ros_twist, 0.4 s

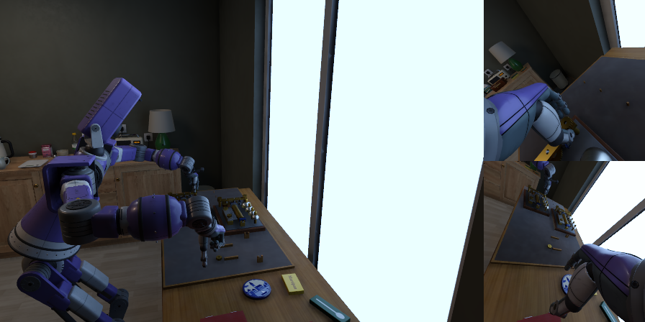R 471 -430 205, 0 0 -100, 54 84 0, 47, tips 15 4 124, 15 89 126, 7 43 74, -10 40 66. L 527 459 97, 4 3 -100, -27 -96 -4, 30, tips 16 -24 124, 24 -69 125, 7 -69 125, -10 -40 66. Base. Camera 341 -1270 748, 26 93 -27, 96 -27 0

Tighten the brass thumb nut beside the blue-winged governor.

right_twist: {linear: {x: 0.000, y: 0.000, z: 0.000}, angular: {x: 0.00, y: 0.00, z: 0.00}}
right_gripper: {position: 0.047}
right_thumb: {thumb_x: 0.000, thumb_y: 0.000, thumb_z: 0.000}
right_index: {index_x: 0.000, index_y: 0.000, index_z: 0.000}
right_middle: {middle_x: 0.000, middle_y: 0.000, middle_z: 0.000}
right_ring: {ring_x: 0.000, ring_y: 0.000, ring_z: 0.000}
left_twist: {linear: {x: 0.001, y: 0.000, z: 0.000}, angular: {x: -0.07, y: -0.07, z: 1.86}}
left_gripper: {position: 0.021}
left_thumb: {thumb_x: 0.000, thumb_y: -0.010, thumb_z: 0.000}
left_index: {index_x: 0.000, index_y: 0.010, index_z: 0.000}
left_middle: {middle_x: 0.000, middle_y: 0.010, middle_z: 0.000}
left_ring: {ring_x: 0.000, ring_y: 0.000, ring_z: 0.000}
cmd_vel: {linear: {x: 0.000, y: 0.000}, angular: {z: 0.000}}
